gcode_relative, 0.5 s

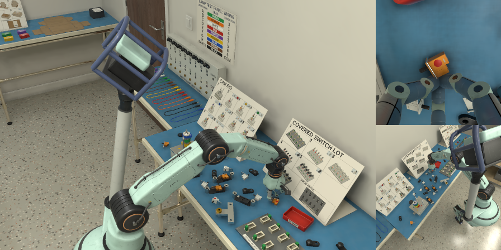R 578 233 24, 7 12 -99, -99 10 -6, 0, tips 0 -7 146, 8 5 147, -6 4 146. Base. Camera 88 -1042 1284, 7 83 -55, 100 -9 -1

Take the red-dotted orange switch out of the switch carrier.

G91 G1 X0.0 Y0.0 Z0.0 A0.0 B0.0 C0.0 S9.4
M100 (thumb) 0.0 -13.3 4.5
M100 (index) 15.2 9.5 6.9
M100 (middle) -14.1 8.2 5.5
